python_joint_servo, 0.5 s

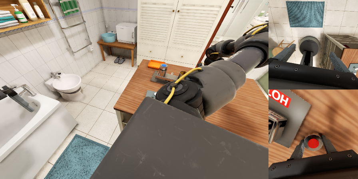R joints 61 127 -107 83 -51 22 89, -39 -783 18, 0 0 -100, -62 -79 0, 55. L joints 151 -6 -135 100 -26 51 -158, 457 9 285, 0 0 -100, 0 -100 0, 110. Torso joints 706. Base. Head -59 46. Camera 92 -70 544, 36 -60 -72, -86 -52 0
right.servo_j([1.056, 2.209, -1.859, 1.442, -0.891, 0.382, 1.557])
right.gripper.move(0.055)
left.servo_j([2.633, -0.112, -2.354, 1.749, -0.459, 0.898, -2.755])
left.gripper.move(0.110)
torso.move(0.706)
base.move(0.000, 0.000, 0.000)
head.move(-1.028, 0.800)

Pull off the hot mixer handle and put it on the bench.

right.servo_j([1.061, 2.209, -1.866, 1.443, -0.887, 0.377, 1.559])
right.gripper.move(0.078)
